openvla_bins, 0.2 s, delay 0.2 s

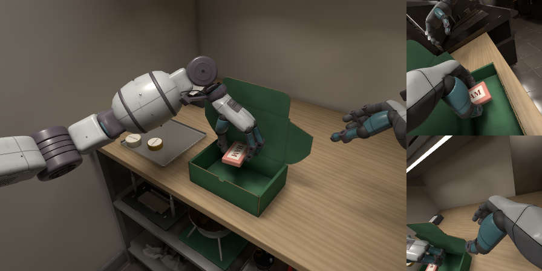R 339 -18 716, -60 21 77, 63 -47 62, 62, tips 21 17 153, 30 99 155, 6 99 155. L 99 46 884, 5 82 56, -89 -22 41, 54, tips 22 -20 153, 30 -94 154, 6 -94 155. Base. Camera 660, -5 -82 -56

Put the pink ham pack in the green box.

128 128 128 128 128 128 133 128 128 128 128 128 128 128 128 128 128 128 128 128 129 128 84 128 128 128 128 128 128 128 128 128 128 128 128
